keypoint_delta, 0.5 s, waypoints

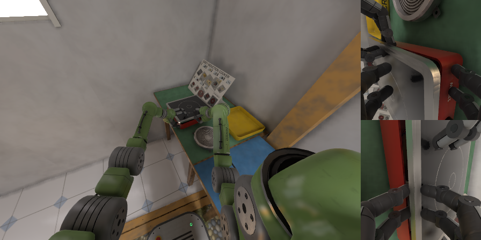R 121 577 609, -32 70 64, -32 -71 63, 10, tips 18 -19 146, 18 7 142, -18 7 141, -18 -19 146. L 6 595 587, 69 63 35, -56 78 -29, 81, tips 18 49 146, 18 -49 147, -18 -49 146, -18 50 146. Base. Head -20 46. Camera 669, 0 72 70, 100 0 0

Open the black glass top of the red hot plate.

R498498502496494504502508492t500515493i500488495m500489496r500524489 L503504501506495502499500499t500497500i500500500m500500500r500496501 B500500500 E501500
